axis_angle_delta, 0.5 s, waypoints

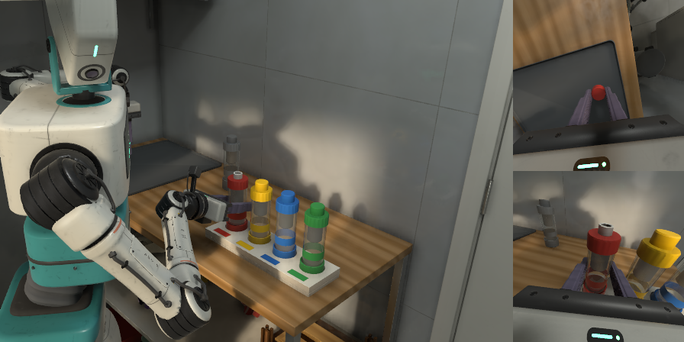R 426 209 946, 74 59 -31, 62 -78 0, 50. L 101 626 958, 0 1 -100, -91 -43 0, 33. Camera 187 -981 1547, 21 90 -38, 98 -22 4

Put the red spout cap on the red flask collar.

right position: 0.0 0.0 0.0; rotation: -0.78 0.40 0.48 0.1; gripper: 3.8
left position: 11.4 -15.1 4.8; rotation: -0.95 -0.32 -0.04 0.6; gripper: 2.1
